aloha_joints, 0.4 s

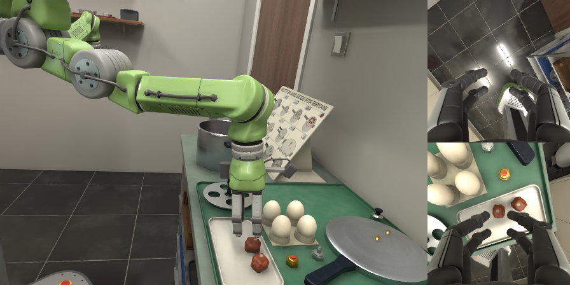R joints 65 -20 84 31 148 104 -132, 278 -607 70, 8 -13 -99, -82 -57 1, 29, tips 18 -23 147, 18 23 147, -18 23 146, -18 -22 146. L joints 33 -18 82 54 132 135 -153, 465 435 193, 19 7 -98, 33 -94 0, 40, tips 18 28 147, 18 -28 146, -18 -28 146, -18 28 146. Torso joints 783. Base. Camera -147 -869 409, 70 63 -33, 69 -72 10
[0.582, -0.320, 1.437, 0.942, 2.310, 2.357, -2.674, 0.32, 0.018, 0.028, 0.147, 0.018, -0.028, 0.146, -0.018, -0.028, 0.146, -0.018, 0.028, 0.146, 1.134, -0.348, 1.465, 0.536, 2.591, 1.818, -2.309, 0.23, 0.018, -0.023, 0.147, 0.018, 0.023, 0.147, -0.018, 0.023, 0.146, -0.018, -0.022, 0.146, 0.783, 0.000, 0.000, 0.000]

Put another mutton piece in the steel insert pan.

[0.582, -0.320, 1.437, 0.942, 2.310, 2.357, -2.674, 0.32, 0.018, 0.028, 0.147, 0.018, -0.028, 0.147, -0.018, -0.028, 0.147, -0.018, 0.028, 0.147, 1.140, -0.322, 1.383, 0.532, 2.637, 1.739, -2.298, 0.23, 0.018, -0.022, 0.147, 0.018, 0.023, 0.147, -0.018, 0.022, 0.147, -0.018, -0.022, 0.146, 0.783, 0.000, 0.000, 0.000]
